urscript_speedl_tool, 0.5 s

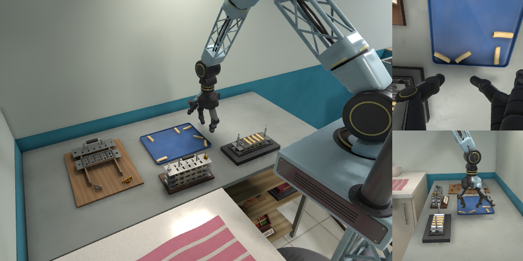R 60 690 1086, 2 100 -2, -49 3 87, 58, tips 0 -42 176, 30 125 157, 0 39 178, -30 125 157. Base. Camera 1590, 1 56 83, 100 -1 0

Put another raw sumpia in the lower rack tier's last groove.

speedl(in_tool([0.154, 0.152, 0.017, 0.02, 0.01, 0.02]), a=5)
rq_move(158)
set_thumb([0.000, 0.000, 0.000])
set_index([0.000, 0.000, 0.000])
set_middle([0.000, 0.000, 0.000])
set_ring([0.000, 0.000, 0.000])
set_base([0.000, 0.000, 0.000])
